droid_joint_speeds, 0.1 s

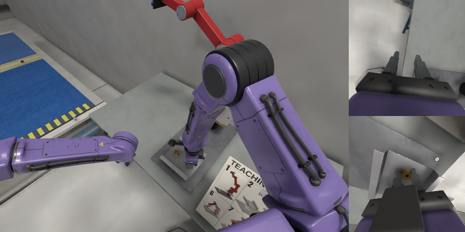R joints 128 -10 4 117 18 -12 114, 405 -192 69, 0 0 -100, -91 42 0, 25. L joints 101 25 62 112 -96 -87 -25, 503 76 165, 49 13 -86, 50 -85 16, 42. Torso joints 813. Base. Head -18 48. Camera 126 -24 747, 64 -21 -74, -31 -95 0

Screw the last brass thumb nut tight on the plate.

[0.01, -0.21, -0.09, 0.00, 0.94, -0.09, 1.19, 1.00, 0.00, 0.01, 0.00, 0.00, 0.00, 0.00, 0.00, 0.56, 0.000, 0.000, 0.000, 0.00, 0.00, 0.00]
